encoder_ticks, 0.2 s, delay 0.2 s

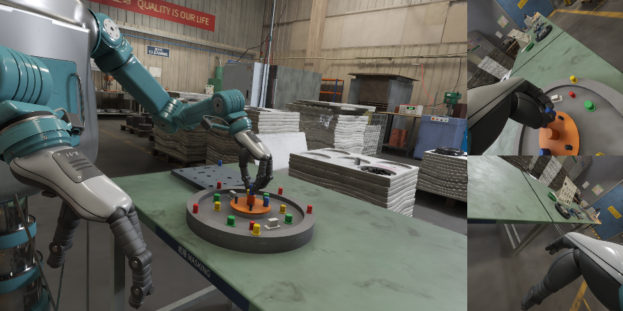R joints 19 11 -11 121 6 -96 15, 473 -206 137, 0 0 -100, 100 0 0, 96, tips 15 -12 123, 21 106 124, 4 106 125. L joints 29 40 -25 106 36 -72 18, 515 265 113, 0 0 -100, -97 23 0, 6, tips 15 -37 124, 25 -57 126, 6 -58 125. Torso joints 352. Base. Camera 693 -434 342, -31 93 -21, 94 34 9
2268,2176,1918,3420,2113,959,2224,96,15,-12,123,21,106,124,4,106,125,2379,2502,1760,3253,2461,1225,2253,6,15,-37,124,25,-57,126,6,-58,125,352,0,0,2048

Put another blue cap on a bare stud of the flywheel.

2268,2176,1918,3420,2113,959,2224,96,15,-12,123,21,106,124,4,106,125,2360,2495,1753,3237,2445,1255,2249,0,17,-48,121,22,-49,123,6,-53,123,352,0,0,2048
